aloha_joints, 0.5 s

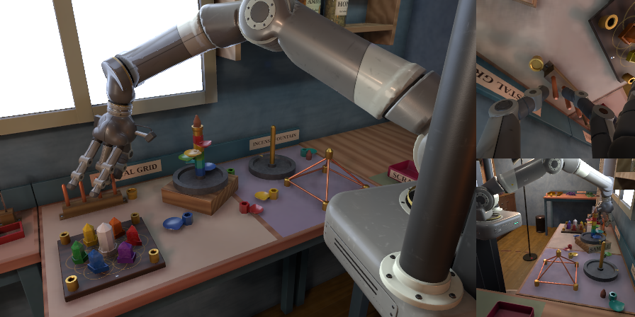R joints -35 59 19 58 -26 65 -120, 582 565 89, 1 24 -97, -87 48 11, 21, tips 0 -24 176, 30 125 157, 0 21 178, -30 125 157. Torso joints 767. Camera -316 446 519, 88 -23 -42, -25 -97 -1
[-0.603, 1.023, 0.340, 1.008, -0.459, 1.131, -2.101, 0.14, 0.000, -0.024, 0.176, 0.030, 0.125, 0.157, 0.000, 0.021, 0.178, -0.030, 0.125, 0.157, 0.767]

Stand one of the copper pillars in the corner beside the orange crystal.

[-0.611, 1.028, 0.334, 1.000, -0.466, 1.136, -2.096, 0.03, 0.000, -0.015, 0.176, 0.030, 0.125, 0.157, 0.000, 0.012, 0.178, -0.030, 0.125, 0.157, 0.767]
